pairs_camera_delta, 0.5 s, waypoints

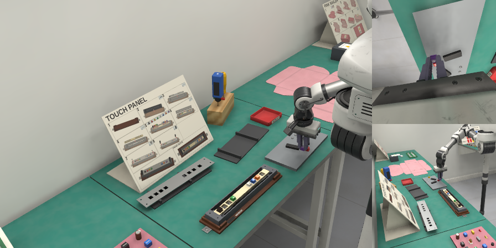R 442 82 1483, 18 75 63, -79 -27 55, 12. Base. Camera 919, -6 -85 -52

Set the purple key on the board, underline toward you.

position x=-147 y=+40 z=-102 rotation rx=+0.4 ry=+4.1 rz=+2.7 grip=-12 | base forward=+0 left=+0 turn_left=+0.0
